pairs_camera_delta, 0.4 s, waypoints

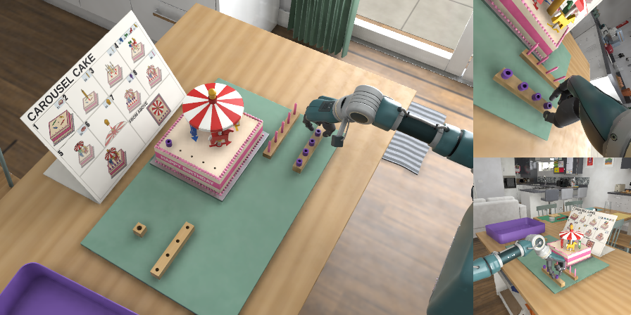R 222 -74 1371, 12 41 91, -86 -42 30, 14, tips 15 26 125, 15 67 126, 6 43 74, -10 40 66, -21 39 60. Base. Camera 1143, 0 -57 -82

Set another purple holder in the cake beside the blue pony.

position x=+0 y=+3 z=+3 rotation rx=+0.0 ry=-0.1 rz=+0.1 grip=-2 thumb thumb_x=+0 thumb_y=+3 thumb_z=+0 index index_x=+0 index_y=-3 index_z=+0 middle middle_x=+0 middle_y=+0 middle_z=+0 ring ring_x=+0 ring_y=+1 ring_z=-1 little little_x=+0 little_y=+0 little_z=+0 | base forward=+0 left=+0 turn_left=+0.0
